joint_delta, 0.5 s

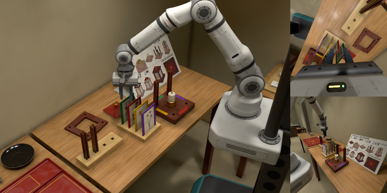R joints -21 31 100 0 50 87, 569 193 248, -1 0 -100, 92 40 -1, 32. Torso joints 590. Base. Camera 12 1288 1193, 31 -73 -61, -92 -39 0

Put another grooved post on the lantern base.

R501500499500500498501 B514496567
